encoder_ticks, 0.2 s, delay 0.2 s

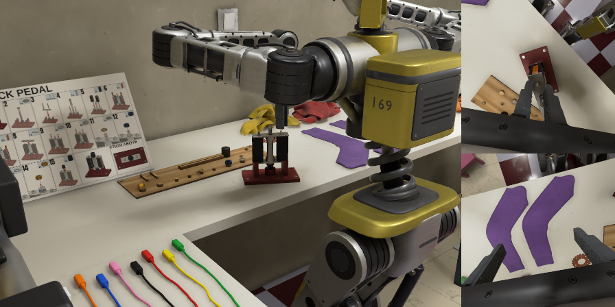R joints 100 78 -78 132 -73 105 -124, 299 -291 1052, 0 0 -100, 0 100 0, 110. L joints 98 22 -92 124 97 -86 132, 289 29 977, 0 0 -100, -49 87 0, 18. Torso joints 410. Base. Camera -619 805 1347, 78 -52 -36, -57 -82 -3
3186,2937,1163,3545,1213,3241,636,110,3161,2297,1000,3463,3148,1064,3545,18,410,0,0,2048

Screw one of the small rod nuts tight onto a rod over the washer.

3186,2937,1163,3545,1213,3241,635,110,3178,2307,1004,3378,3171,1050,3461,18,410,0,0,2048
